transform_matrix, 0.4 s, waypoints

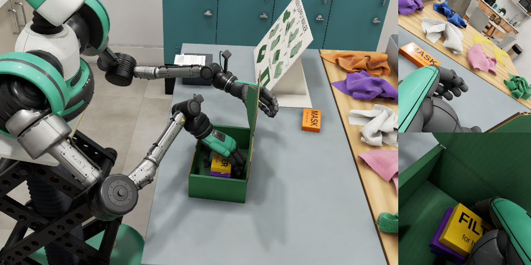R 499 9 817, 2 0 -100, 100 -7 2, 79, tips 14 -1 124, 21 93 126, 4 93 125, -12 94 122, -27 95 107. L 614 167 912, 40 -86 -32, -90 -44 7, 58, tips 15 -12 125, 21 -85 125, 4 -84 125, -13 -85 122, -27 -87 109. Base. Camera 498 -1046 1719, -5 80 -60, 100 8 2
right matrix: 0.066 0.998 0.016 0.499 0.998 -0.066 0.004 0.009 0.005 0.016 -1.000 0.817; gripper: 0.079; thumb: 0.014 -0.001 0.124; index: 0.021 0.093 0.126; middle: 0.004 0.093 0.125; ring: -0.012 0.094 0.122; little: -0.027 0.095 0.107
left matrix: 0.204 -0.895 0.396 0.614 -0.256 -0.439 -0.861 0.167 0.945 0.074 -0.319 0.912; gripper: 0.058; thumb: 0.015 -0.012 0.125; index: 0.021 -0.085 0.125; middle: 0.004 -0.084 0.125; ring: -0.013 -0.085 0.122; little: -0.027 -0.087 0.109
base: 0.000 0.000 0.000

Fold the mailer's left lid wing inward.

right matrix: 0.065 0.998 0.005 0.499 0.998 -0.065 0.003 0.009 0.004 0.005 -1.000 0.807; gripper: 0.078; thumb: 0.017 0.003 0.125; index: 0.021 0.093 0.125; middle: 0.005 0.097 0.126
left matrix: 0.058 -0.870 0.490 0.583 -0.235 -0.489 -0.840 0.163 0.970 -0.067 -0.233 0.920; gripper: 0.062; thumb: 0.016 -0.008 0.125; ring: -0.013 -0.086 0.122
